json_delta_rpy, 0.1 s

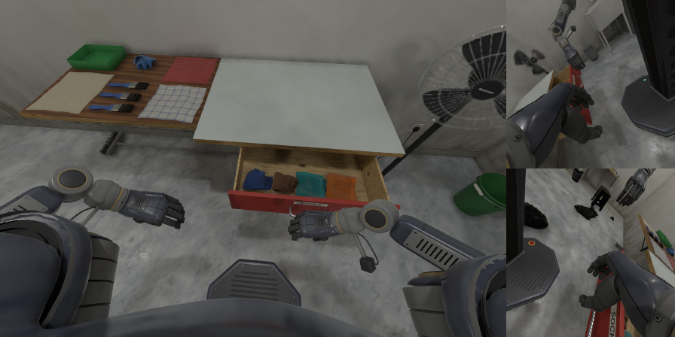R 256 -148 812, 0 3 -100, 2 100 3, 48, tips 15 15 124, 21 79 126, 4 79 125, -13 79 122, -28 81 109. L 241 265 892, 0 -14 -99, 0 99 -14, 46, tips 15 -16 124, 21 -77 125, 4 -77 125, -13 -78 122, -27 -79 110. Base. Head 5 57. Camera 102 6 1432, 54 5 -84, 9 -100 0

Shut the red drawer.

{"right": {"position": {"x": 1.8, "y": 5.2, "z": -0.2}, "rotation": {"roll": -0.5, "pitch": 0.0, "yaw": -2.2}, "grip": 0.82, "thumb": {"thumb_x": 0.0, "thumb_y": -8.4, "thumb_z": 0.0}, "index": {"index_x": 0.0, "index_y": 8.4, "index_z": 0.0}, "middle": {"middle_x": 0.0, "middle_y": 8.2, "middle_z": 0.0}, "ring": {"ring_x": 0.0, "ring_y": 7.4, "ring_z": 0.0}, "little": {"little_x": 0.0, "little_y": 6.5, "little_z": -3.0}}}
